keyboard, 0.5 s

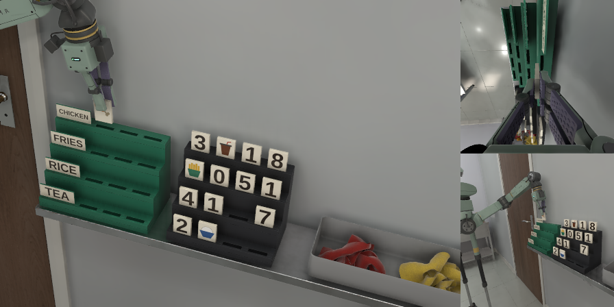R -211 769 1181, 19 98 1, 30 -7 95, 6. Camera 1782, 3 60 80, 100 -6 0

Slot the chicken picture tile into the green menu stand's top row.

> a3 f15 w11 x6
